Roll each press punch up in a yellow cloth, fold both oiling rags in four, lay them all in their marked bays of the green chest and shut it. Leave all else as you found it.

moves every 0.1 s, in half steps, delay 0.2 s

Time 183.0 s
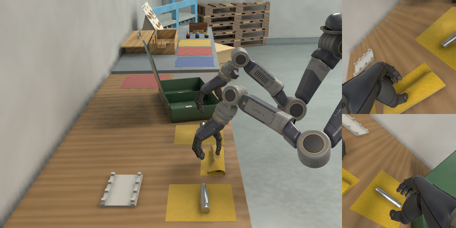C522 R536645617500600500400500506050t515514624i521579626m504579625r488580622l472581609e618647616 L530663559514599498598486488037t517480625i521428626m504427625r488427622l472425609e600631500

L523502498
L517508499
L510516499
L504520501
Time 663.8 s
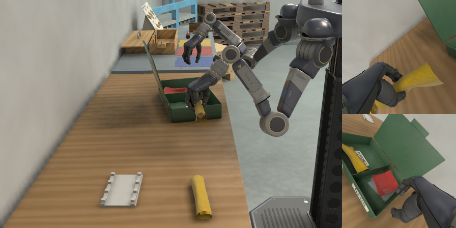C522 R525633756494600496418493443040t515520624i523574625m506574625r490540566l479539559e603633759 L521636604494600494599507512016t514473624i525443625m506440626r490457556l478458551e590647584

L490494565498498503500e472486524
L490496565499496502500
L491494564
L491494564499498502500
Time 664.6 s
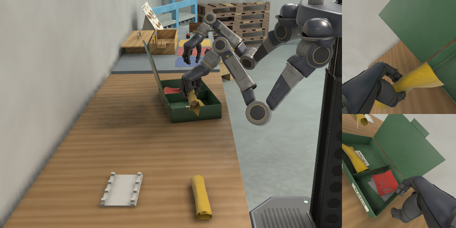C522 R525633756494600496418493443040t515520624i523574625m506574625r490540566l479539559e603633759 L515636633492599491598510517016t514472624i525443625m506440626r490457556l478458551e578641597

L491494564499496502500
L491494564499498502500
L491494564498498503500e479474539
L491494564498498503500e481472540
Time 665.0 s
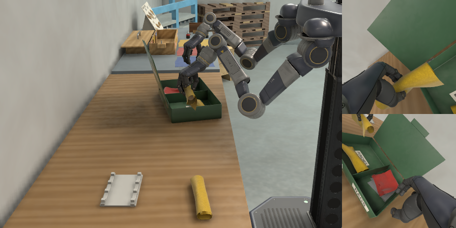C522 R525633757494600496418493443040t515520624i523574625m506574625r490540566l479539559e603633759 L513635647491599490598511519016t514472624i525443625m506440626r490457556l478458551e573636606

L490494561499496502500e483472544
L490494561
L491494564499498502500
L492494562498498503500
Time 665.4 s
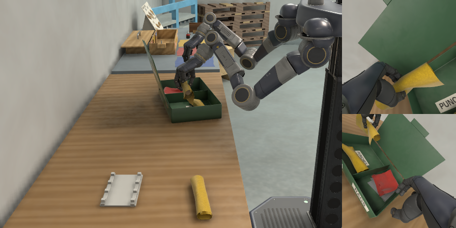C522 R525633757494600496418493443040t515520624i523574625m506574625r490540566l479539559e603633759 L510635662490599488597512521016t514472624i525443625m506440626r490457556l478458551e570630616

L491496557498496503500
L490506547
L489514534499498504500
L491520518
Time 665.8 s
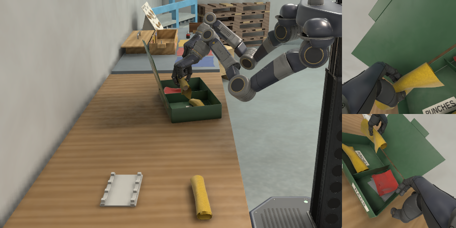C522 R525633757494600496418493443040t515520624i523574625m506574625r490540566l479539559e603633759 L507635675489598486596514523016t514472624i525443625m506440626r490457556l478458551e569625626

L492522504499500504500
L495520497
L499512494501500503500
hold
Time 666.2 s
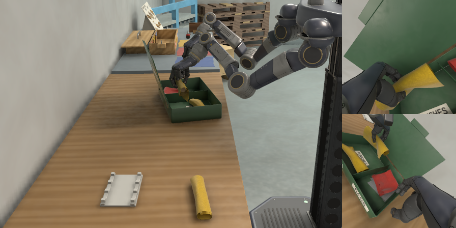C522 R525633757494600496418493443040t515520624i523574625m506574625r490540566l479539559e603633759 L504641679487598486596517524016t514473624i525443625m506440626r490457556l478458551e570626627

hold
hold
hold
hold
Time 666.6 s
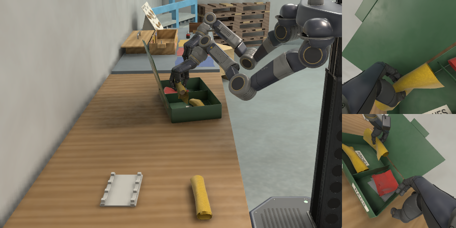C522 R525633757494600496418493443040t515520624i523574625m506574625r490540566l479539559e603633759 L504642679486598486596517524016t514472624i525443625m506440626r490457556l478458551e570627627

hold
L502496497
L503494495
hold
L502496497
hold
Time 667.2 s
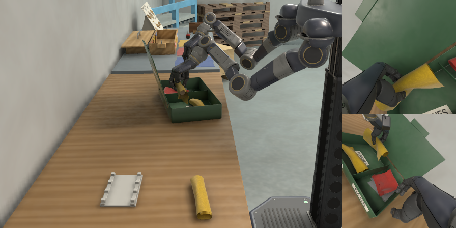C522 R525633757494600496418493443040t515520624i523574625m506574625r490540566l479539559e603633759 L504642678486598486596517524016t514472624i525443625m506440626r490457556l478458551e570627626

hold
hold
L503498499
L501502498
L501508498
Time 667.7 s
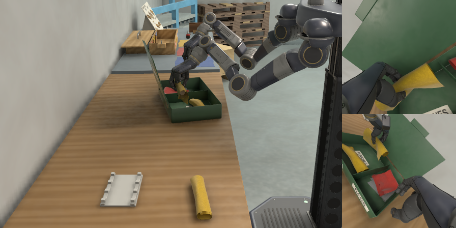C522 R525633757494600496418493443040t515520624i523574625m506574625r490540566l479539559e603633759 L504642678486598486596517524016t514472624i525443625m506440626r490457556l478458551e570627626

L498512499
L498516499
L499518502
L497520501
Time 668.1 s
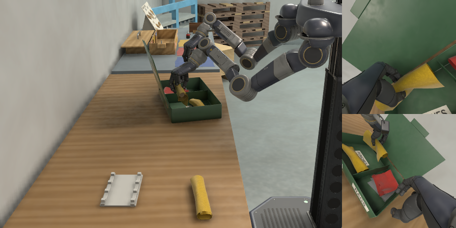C522 R525633757494600496418493443040t515520624i523574625m506574625r490540566l479539559e603633759 L503646679486598486596517524016t514473624i525443625m506440626r490457556l478458551e571628626

L497520501
L498520499
L500522500
L500522500
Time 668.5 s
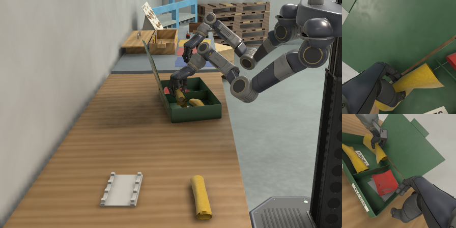C522 R525633757494600496418493443040t515520624i523574625m506574625r490540566l479539559e603633759 L502651679486598486596517524016t514473624i525443625m506440626r490457556l478458551e572630626

L500520500
L504520501
L510520499e501504496
L516516498501500496500
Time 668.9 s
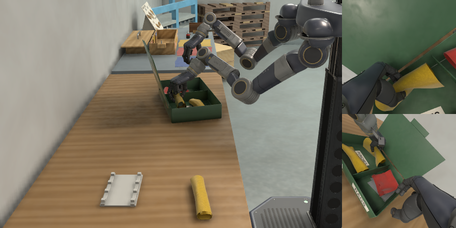C522 R525633757494600496418493443040t515520624i523574625m506574625r490540566l479539559e603633759 L502657679486598486596517524016t514473624i525443625m506440626r490457556l478458551e573631626

L519510501503500492500
L523508501504500491500i495517493
L525508502504500491500
L523508501502500489500
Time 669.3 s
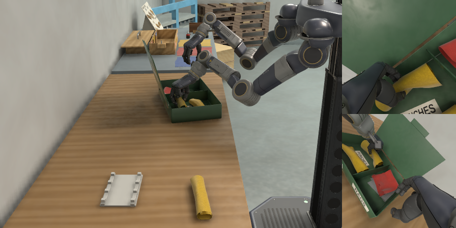C522 R525633757494600496418493443040t515520624i523574625m506574625r490540566l479539559e603633759 L506661680490599488596512524016t514472624i525443625m506440626r490457556l478458551e574633625

L523506501502500489500
L523504501504500491500
L525504502504502491500
L522504500501500491500
